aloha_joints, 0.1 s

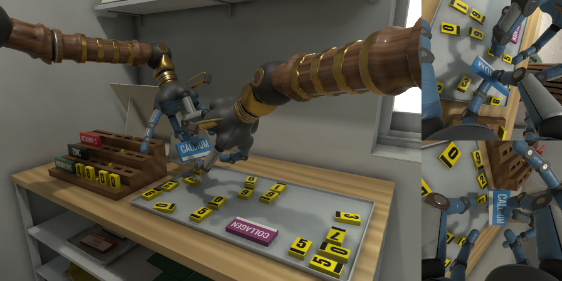R joints 77 52 -118 106 65 -29 20, 641 -139 150, 46 64 -61, 82 -5 56, 87, tips 0 -53 179, 53 -1 178, 0 53 179, -53 -1 178. L joints 13 51 -67 56 83 -84 86, 684 -81 146, -35 -49 -80, -49 -63 60, 8, tips 0 14 178, 135 0 166, 0 -14 179, -134 0 166. Torso joints 541. Base. Camera -33 -386 377, 91 32 -28, 32 -95 -2
[0.229, 0.884, -1.177, 0.982, 1.449, -1.460, 1.501, 0.04, 0.000, 0.014, 0.178, 0.135, 0.000, 0.166, 0.000, -0.014, 0.179, -0.134, 0.000, 0.166, 1.347, 0.916, -2.051, 1.850, 1.127, -0.507, 0.354, 0.44, 0.000, -0.053, 0.179, 0.053, -0.001, 0.178, 0.000, 0.053, 0.179, -0.053, -0.001, 0.178, 0.541, 0.000, 0.000, 0.000]

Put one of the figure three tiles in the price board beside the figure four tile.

[0.312, 0.903, -1.205, 1.024, 1.460, -1.498, 1.261, 0.00, 0.000, 0.009, 0.175, 0.127, 0.000, 0.171, 0.000, -0.005, 0.174, -0.126, 0.000, 0.171, 1.300, 0.967, -2.036, 1.876, 1.065, -0.566, 0.347, 0.34, 0.000, -0.043, 0.179, 0.042, 0.000, 0.178, 0.000, 0.042, 0.179, -0.042, 0.000, 0.178, 0.540, 0.000, 0.000, 0.000]
